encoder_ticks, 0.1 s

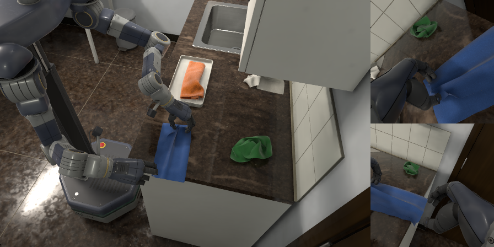R joints 57 12 -21 115 51 -83 -16, 465 -279 987, 31 39 -87, 94 1 34, 34, tips 15 22 124, 24 71 125, 6 71 125, -10 40 66, -22 39 60. L joints 8 63 -80 86 25 -87 75, 524 -35 926, 1 -1 -100, -100 -4 -1, 36, tips 15 -22 124, 24 -73 125, 7 -72 125, -10 -41 62, -22 -40 56. Torso joints 605. Base. Camera 658 -655 1761, -11 61 -79, 97 23 3
2692,2190,1806,3359,2625,1105,1868,34,15,22,124,24,71,125,6,71,125,-10,40,66,-22,39,60,2139,2760,1143,3030,2333,1054,2899,36,15,-22,124,24,-73,125,7,-72,125,-10,-41,62,-22,-40,56,605,0,0,2048

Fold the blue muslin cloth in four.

2691,2190,1806,3359,2625,1105,1868,34,15,23,124,24,70,125,6,71,125,-10,40,66,-22,39,60,2148,2758,1140,3042,2336,1059,2885,48,15,-13,124,23,-79,125,7,-80,125,-10,-40,65,-21,-40,57,605,0,0,2048
